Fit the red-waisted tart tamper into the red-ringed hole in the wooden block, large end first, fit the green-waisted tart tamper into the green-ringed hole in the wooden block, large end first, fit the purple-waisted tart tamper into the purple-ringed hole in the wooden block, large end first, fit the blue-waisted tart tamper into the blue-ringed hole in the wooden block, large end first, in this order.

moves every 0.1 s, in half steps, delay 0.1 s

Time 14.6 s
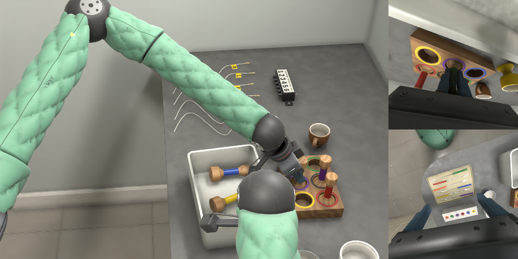C542 R525711380500600500498500600110e508671255 L568768497548586514472500596017e433665530

L483428525
L475446553
L492468576
L520484584
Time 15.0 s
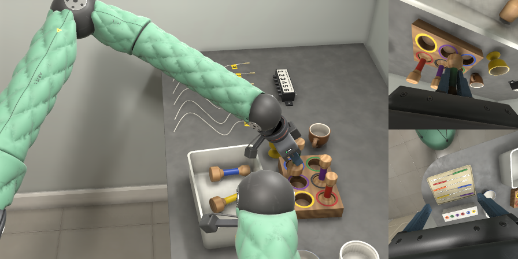C542 R525711380500600500498500600110e508671255 L565757507548586514472500596017e424666534

L554494560
L574494525
R500498494 L572490497
L550492488501502498500
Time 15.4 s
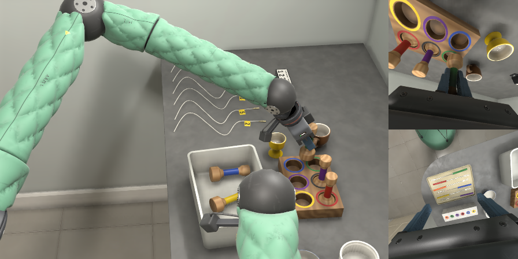C542 R526711380500600500498500600110e508671255 L579757515548587514472500596017e434665529

L525492490
R493494502
hold
L498496499
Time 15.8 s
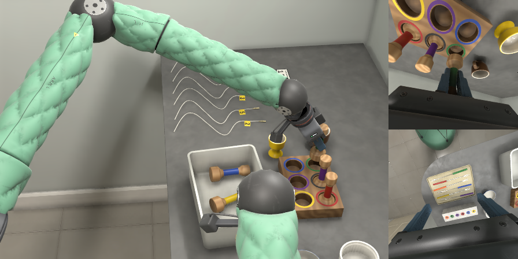C542 R525711380500600500498500600110e508671255 L582756514548586514473500596017e437664528

L498498499
L500508497
R498498496 L498518496
L497524497
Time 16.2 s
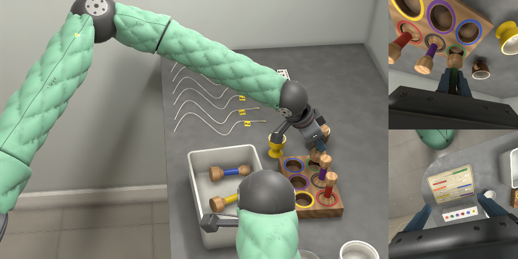C542 R525711380500600500498500600110e508671255 L582758514548587514473500596017e438665527

L497526497
L498524499
L498520499
L497518497
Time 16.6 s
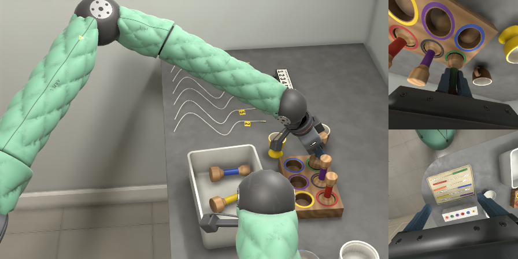C542 R525711380500600500498500600110e508671255 L583764514548586514473500596017e440666527

L497520497
L497520497
L496516499
L496508499
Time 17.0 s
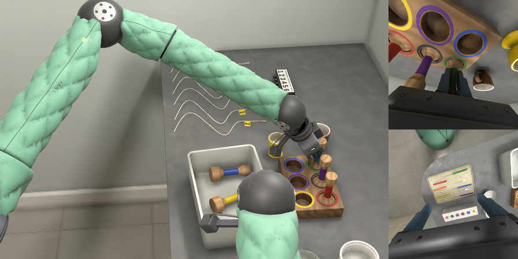C542 R525711380500600500498500600110e508671255 L582769514548587514473500596017e441668527

hold
hold
L498498499499500502529
hold
hold
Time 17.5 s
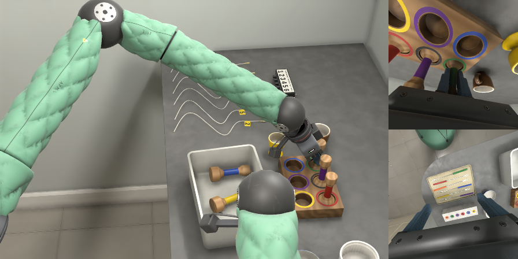C542 R525711380500600500498500600110e508671255 L582770514548587513473500596021e442668527

hold
hold
hold
hold
hold
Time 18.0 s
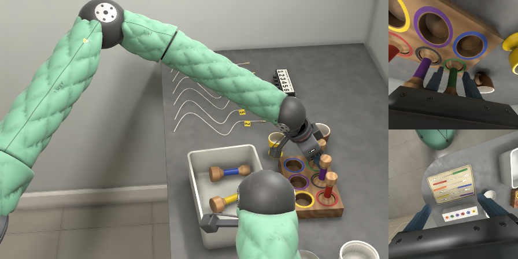C542 R525711380500600500498500600110e508671255 L582770514548587513473500596046e442668527

L491482495
L484466494
L475446492
L468434491
L462420488
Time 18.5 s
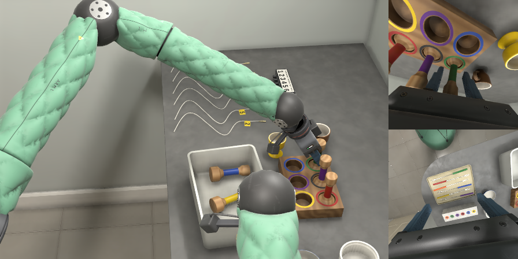C542 R525711380500600500498500600110e508671255 L580765513548587513473501596046e438667528

L464420484
L473432458501508498500
L484454430501516498500
L492478427502518501500
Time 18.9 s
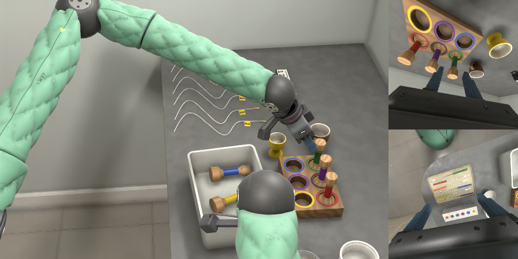C542 R525711379500600500498500600110e508671255 L573749507549586512476500597046e428662530

L497490439502514501500
L499498465
hold
hold
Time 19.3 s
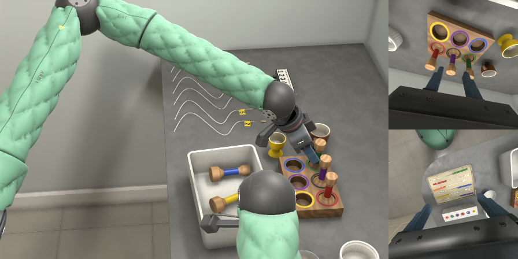C542 R525711380500600500498500600110e508671255 L573747497550586509484499599046e430660529

hold
L506512500498502499500
L516532500
L527558502499502502500
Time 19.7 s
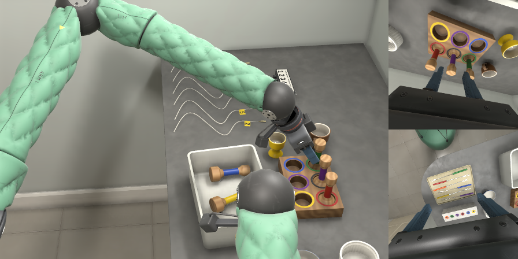C542 R525711379500600500498500600110e508671255 L574749497550586507485500599046e432661529

L534570503
L534570503
L527556502
L517538502
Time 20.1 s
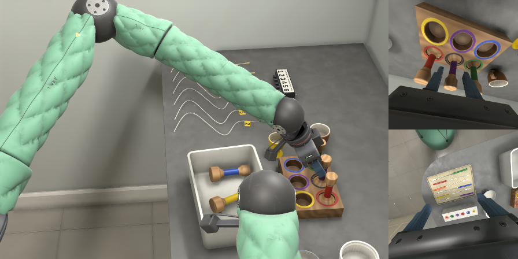C542 R526711380500600500498500600110e508671255 L580762498549587507485501599046e440664526

L510526501
L503510500
L500502497
hold
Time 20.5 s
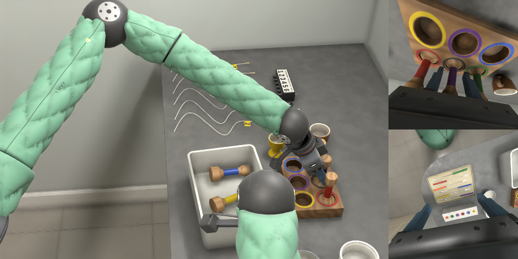C542 R525711379500600500498500600110e508671255 L583769498549587507485501599046e444666525

L497496497500500500460
L497496497500500500460
L498496499500500500460
L498496499501500498460
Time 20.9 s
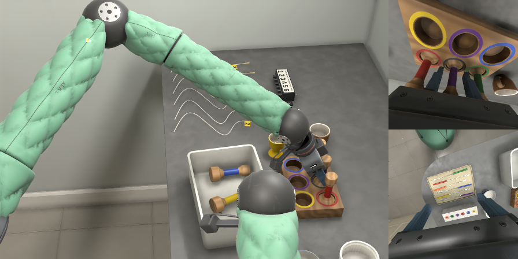C542 R525711380500600500498500600110e508671255 L583769498549587507486501599033e445666524

L497496497501500498477
hold
hold
L497496500
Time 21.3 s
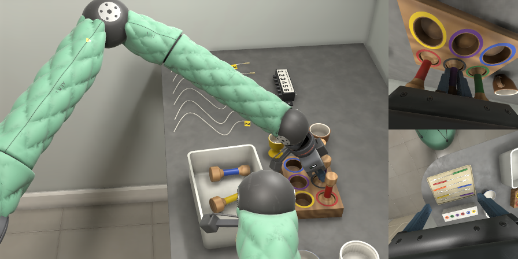C542 R525711380500600500498500600110e508671255 L583769498550586507486500599017e445666524

hold
hold
hold
L497466497
L491438498
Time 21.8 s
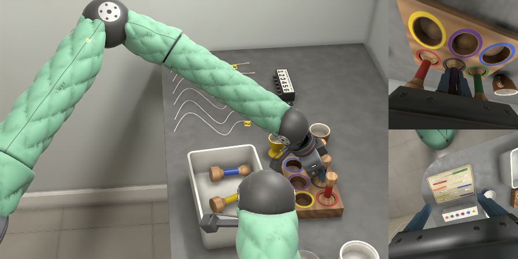C542 R525711380500600500498500600110e508671255 L583769498550586507486500599017e444666525

L461428495
L429442493502498501500
R496496499 L420462494
L436480494
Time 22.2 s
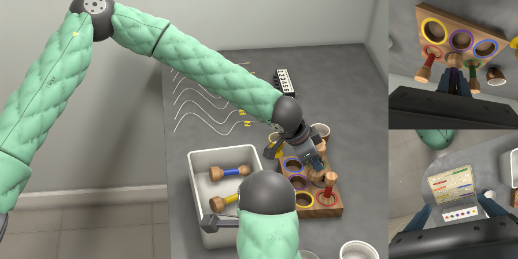C542 R525711380500600500498500600110e508671255 L574757498550586508485500599017e431663530

L463494497
hold
L497500497
R498498496
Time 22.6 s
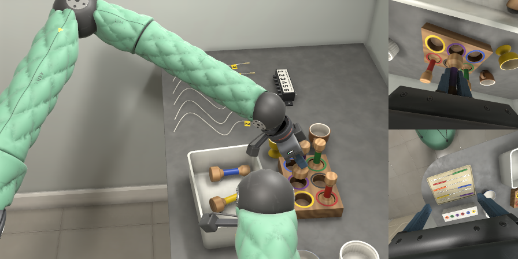C542 R525711380500600500498500600110e508671255 L568756497549587508485500599017e428664531

hold
hold
L496494499
L496494499
